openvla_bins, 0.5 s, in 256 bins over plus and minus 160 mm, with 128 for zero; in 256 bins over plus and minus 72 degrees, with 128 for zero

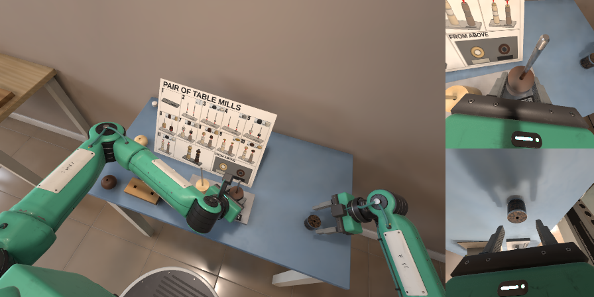R 314 232 741, -54 42 73, -8 84 -54, 66. L 44 156 757, 44 -4 90, 75 57 -34, 51. Base. Camera 806, 4 -54 -84

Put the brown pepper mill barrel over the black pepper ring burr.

128 128 128 128 128 128 154 127 140 145 128 128 128 92 128 128 128
